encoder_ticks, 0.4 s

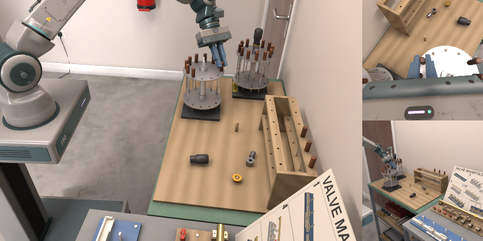R joints -47 48 -23 76 -26 62 104, 648 212 205, 32 -56 -77, -87 -50 0, 11. Torso joints 540. Camera 554 -733 691, -4 79 -61, 100 5 0
1516,2592,1782,2913,1750,2750,3227,11,540

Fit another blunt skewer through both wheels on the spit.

1516,2592,1782,2913,1750,2751,3227,26,540
